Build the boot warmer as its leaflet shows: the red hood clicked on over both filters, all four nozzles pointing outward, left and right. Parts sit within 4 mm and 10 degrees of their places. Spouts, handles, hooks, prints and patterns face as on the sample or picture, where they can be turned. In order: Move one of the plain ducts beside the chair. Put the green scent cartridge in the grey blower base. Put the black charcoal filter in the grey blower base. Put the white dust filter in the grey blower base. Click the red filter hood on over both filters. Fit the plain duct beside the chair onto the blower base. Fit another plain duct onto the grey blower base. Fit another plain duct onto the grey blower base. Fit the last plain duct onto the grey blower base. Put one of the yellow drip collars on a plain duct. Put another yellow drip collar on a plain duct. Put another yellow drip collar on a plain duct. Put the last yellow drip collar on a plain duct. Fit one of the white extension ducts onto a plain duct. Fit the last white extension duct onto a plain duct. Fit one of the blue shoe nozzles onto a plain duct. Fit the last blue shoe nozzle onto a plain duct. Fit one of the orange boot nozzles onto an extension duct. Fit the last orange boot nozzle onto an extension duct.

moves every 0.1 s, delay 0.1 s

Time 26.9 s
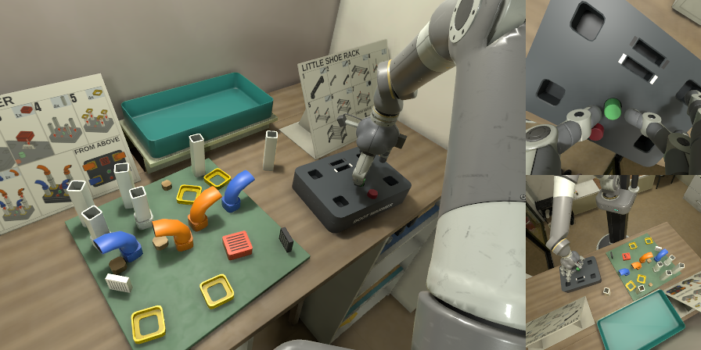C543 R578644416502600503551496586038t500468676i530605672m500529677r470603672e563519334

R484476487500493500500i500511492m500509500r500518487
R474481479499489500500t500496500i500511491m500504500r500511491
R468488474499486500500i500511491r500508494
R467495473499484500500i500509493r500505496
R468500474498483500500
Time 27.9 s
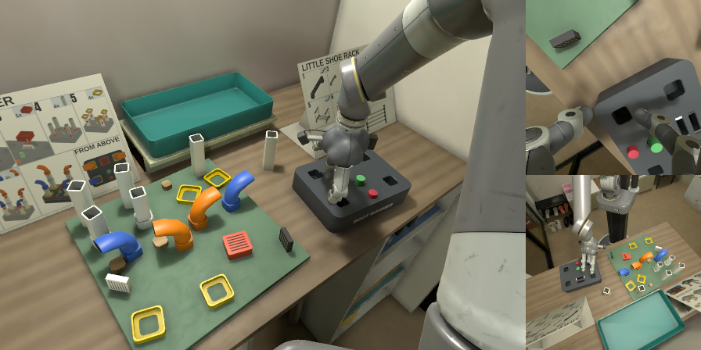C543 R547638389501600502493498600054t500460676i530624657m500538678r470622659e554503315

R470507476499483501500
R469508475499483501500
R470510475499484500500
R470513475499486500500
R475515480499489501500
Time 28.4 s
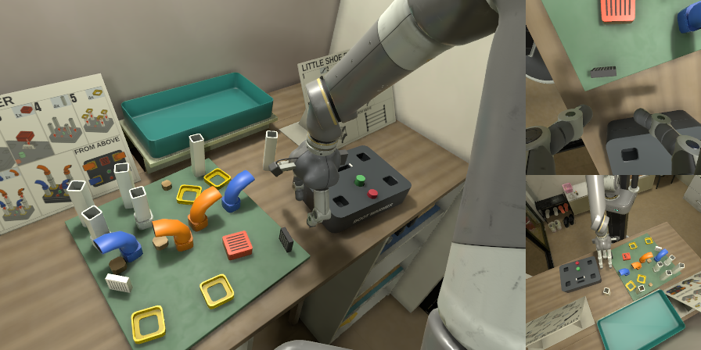C543 R532643376501600501466499594054t500460676i530624657m500538678r470622659e550501311

R481516485499492501500
R489515490
R494512495500499500500
R498507498500499500500
hold
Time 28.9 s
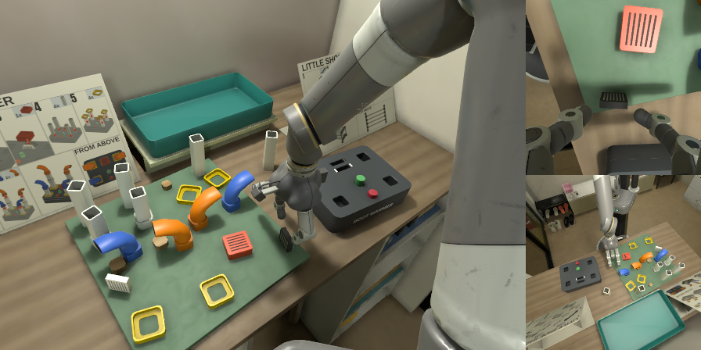C543 R526650371500600500459500591054t500460676i530624657m500538678r470622659e548503314

hold
hold
R500504500
R500510501
R500514501
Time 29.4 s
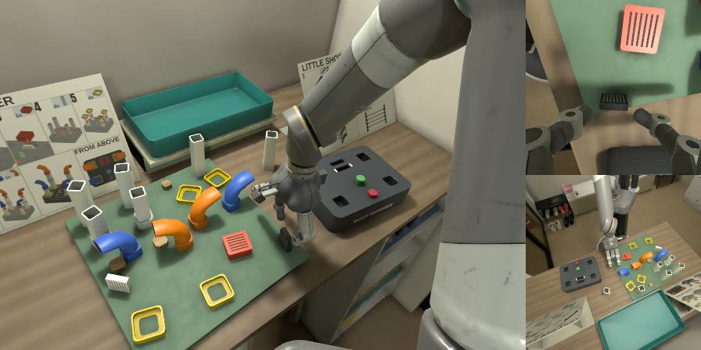C543 R526653372500600500459500591054t500460676i530624657m500538678r470622659e548504316

R500514501
R500511500
R500508500
R500504500
hold
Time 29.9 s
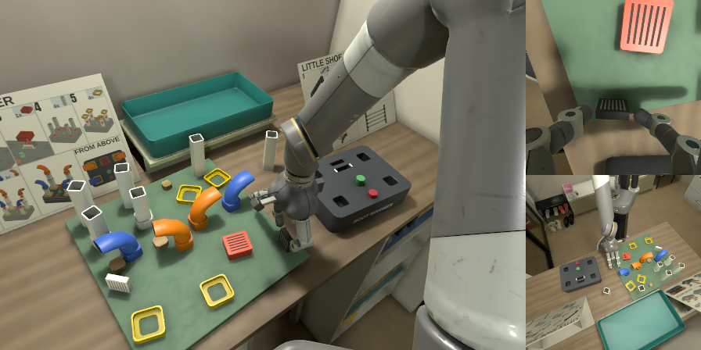C543 R526657372500600500459500591054t500460676i530624657m500538678r470622659e547506320

R500500499
hold
Rt500505500m500496500r500502498
Rm500490500
Rt500505500m500495500
Rt500505500m500495500
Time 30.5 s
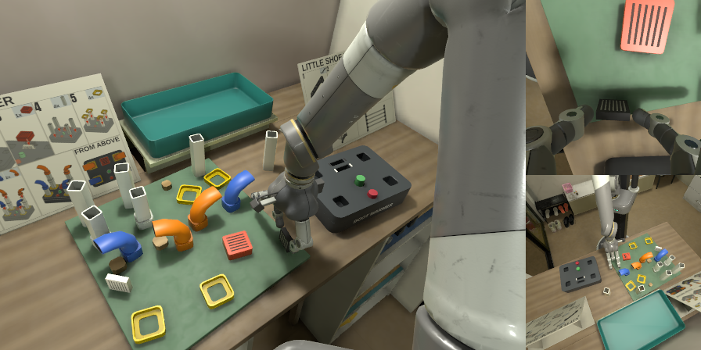C543 R526657372500600500459500591045t500463676i530624657m500532678r470622660e547506320

Rt500506500m500500501
Rt500502499m500496499
Rt500504498i500497503m500490497r500500499
Rt500506498i500492506m500485496r500495504
Ri500491508m500487497r500493506
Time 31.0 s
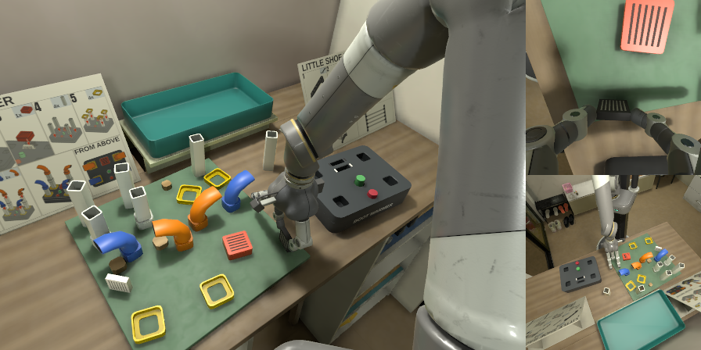C543 R526657372500600500459500591041t500466676i530623659m500530678r470619662e547506320

Rt500508498i500492506r500493505
Ri500492506r500495503
Ri500492505r500496503
Ri500492505r500494504
R500499500i500492505r500494504
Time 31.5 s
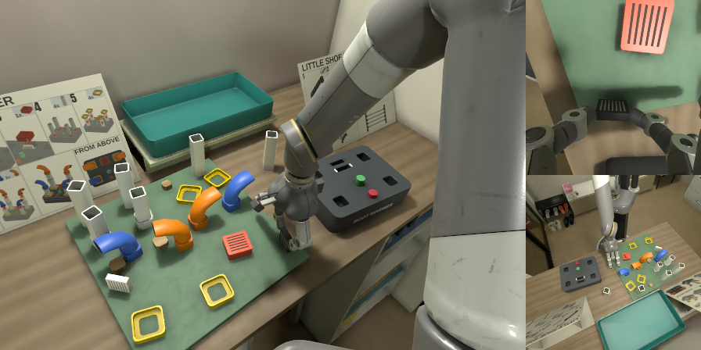C543 R526657372500600500459500591040t500466676i530608669m500530678r470609669e547506320

R500493500i500492505r500498501
R500486500i500492504r500499501
R501477500r500499501
R503471504500502500500
R510469514500507500500i500496502r500502499
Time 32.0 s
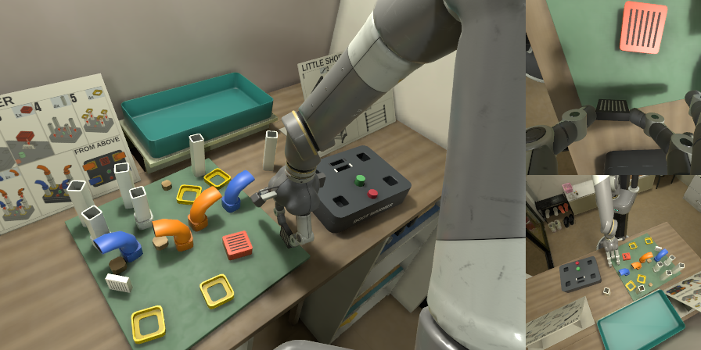C543 R526650372500600500459500591040t500466676i530598675m500530678r470606672e548502313

R517472525500512500500
R520479531500516500500
R520486531499518500500
R519491528499518500500
R518494527500518500500
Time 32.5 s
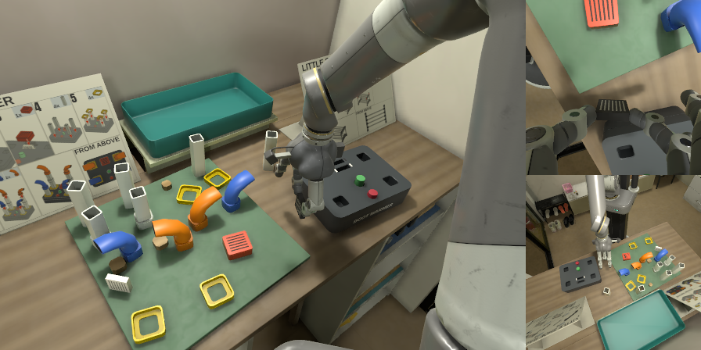C543 R535638386500600500485500599040t500466676i530595676m500530678r470606672e550503315

R517495525501519499500
R516495524501519499500
R516496524501518500500
R516497524500518500500
R516498523500518500500
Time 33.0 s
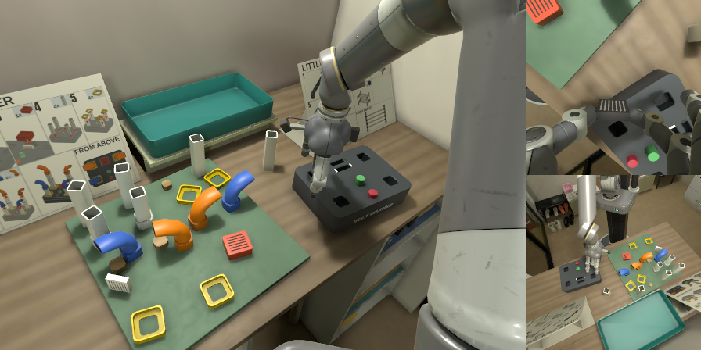C543 R544635400500600500521500598040t500466676i530595676m500530678r470606672e551508322

R515498523501518500500
R515498523501518499500
R516498524501519499500
R516499525501518500500
R517500525500518500500
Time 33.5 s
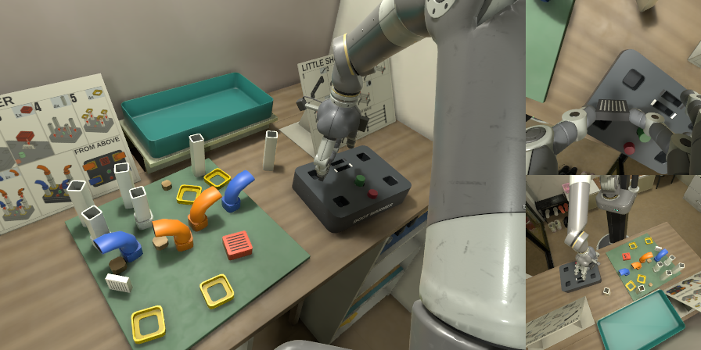C543 R552634414501600500554499584040t500466676i530595676m500530678r470606672e551515330

R518500526500518500500
R518501527501518500500
R519503527501518500500
R518505527501516500500
R517509526501513499500
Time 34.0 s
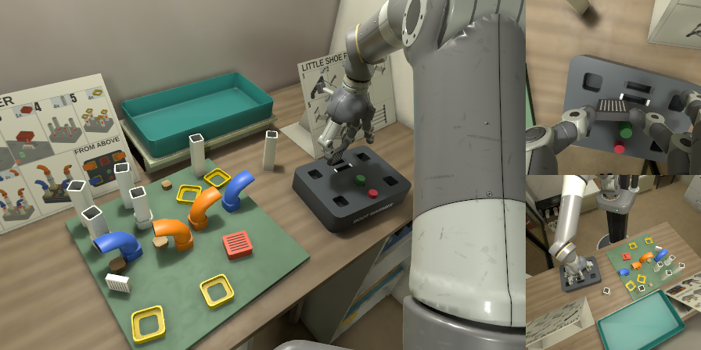C543 R562635429501600500579500561040t500466676i530595676m500530678r470606672e552526341

R514513522501510499500
R509515513501506500500
R504513505
R501507501
hold
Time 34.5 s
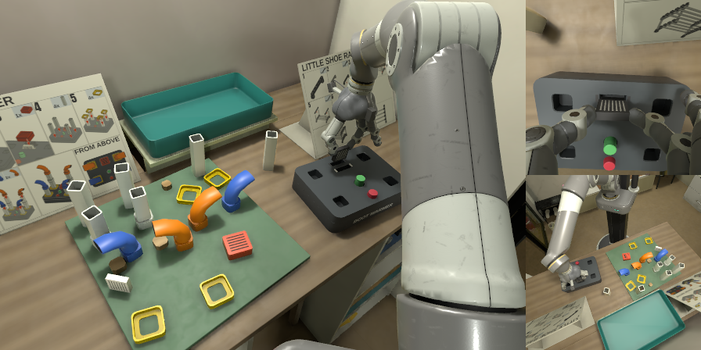C543 R567641437501600500587499550040t500466676i530595676m500530678r470606672e554535347

hold
hold
R500500500
R500502500
R500504500500501500500
R500506500
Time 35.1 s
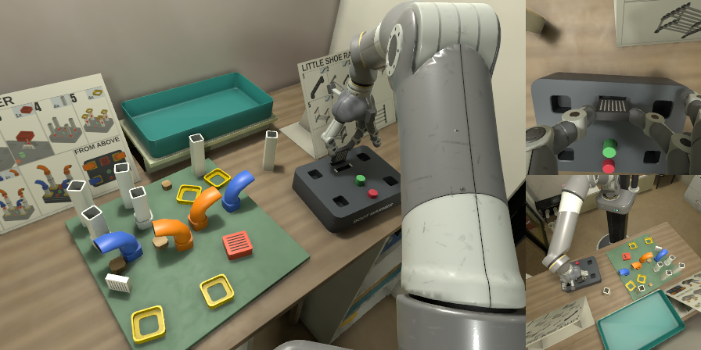C543 R566642437501600500587499550040t500466676i530595676m500530678r470606672e553535347

R500506500
R500505500
R500505500
R500505500
R500506500
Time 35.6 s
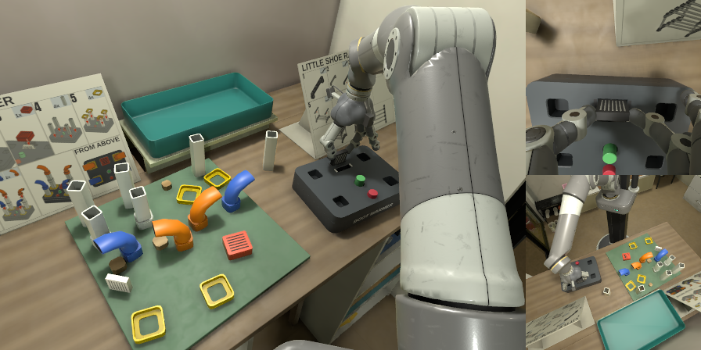C543 R566645437501600500587499549040t500466676i530595676m500530678r470606672e554537348

R500505500
R500505500
R500505500
R500506499
R500506499
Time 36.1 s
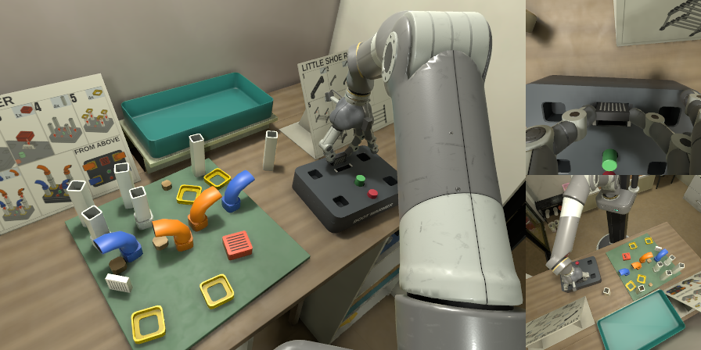C543 R566648437501600500587499549040t500466676i530595676m500530678r470606672e554538348

R501505500
R500503500
R500501500
hold
hold
